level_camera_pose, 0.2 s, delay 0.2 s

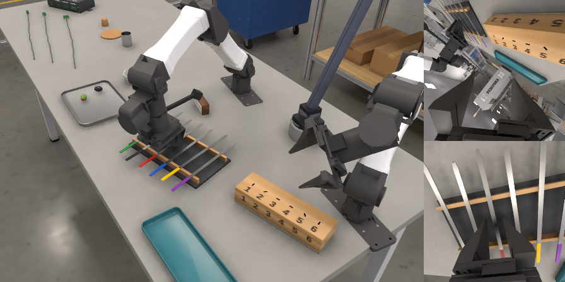R -93 689 850, 10 99 12, 75 1 -66, 32. L 188 561 601, -85 52 9, 20 48 -86, 75. Camera 718, 1 63 78, 100 -1 0
R477672463510599512575501434032 L547640400415552509520548414075

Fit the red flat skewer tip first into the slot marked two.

R477675462509599511576500435032
